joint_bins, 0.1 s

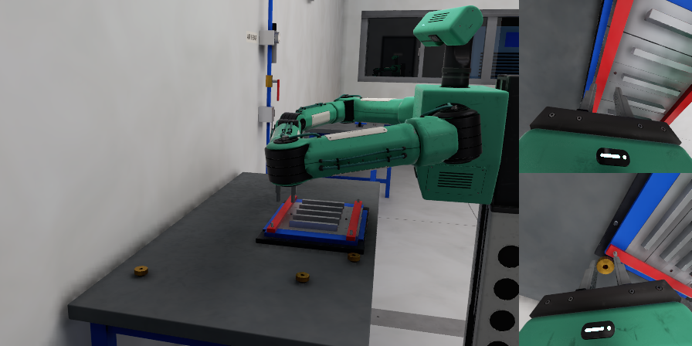R joints 87 43 -92 110 86 -87 -151, 541 -176 939, 1 0 -100, -63 78 0, 31. L joints 81 23 -86 106 82 -94 -2, 518 25 939, 1 1 -100, -99 -10 -1, 34. Torso joints 630. Base. Camera 251 1453 1356, 23 -95 -23, -97 -24 1

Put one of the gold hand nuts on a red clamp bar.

128 131 127 136 127 129 123 38 127 140 129 139 128 128 147 86 128 128 128 128
